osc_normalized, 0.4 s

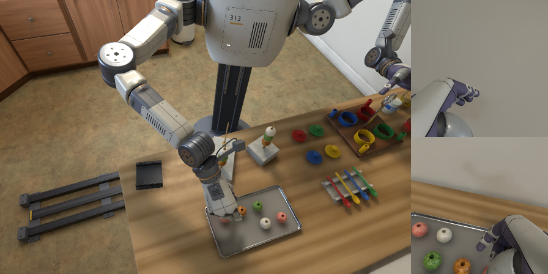R 656 5 64, -12 43 -89, 96 27 0, 22, tips 15 21 125, 15 73 126, 7 43 74, -10 41 66, -21 39 60. L 371 442 295, 87 -48 -6, -46 -78 -42, 96, tips 15 12 123, 21 -106 124, 4 -106 125, -13 -107 122, -28 -104 102. Base. Camera 921 -95 755, -59 -1 -81, -9 99 5

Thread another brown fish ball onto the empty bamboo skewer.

[-0.029, 0.097, -0.196, 0.000, 0.000, 0.000, 0.65, -0.001, 0.037, 0.000, 0.000, -0.034, 0.000, 0.000, 0.000, 0.000, 0.000, 0.000, 0.000, 0.000, 0.000, 0.000, 0.000, 0.000, 0.000, 0.000, 0.000, 0.000, -1.00, 0.000, 0.000, 0.000, 0.000, 0.000, 0.000, 0.000, 0.000, 0.000, 0.000, 0.000, 0.000, 0.000, 0.000, 0.000, 0.000, 0.000, 0.000]
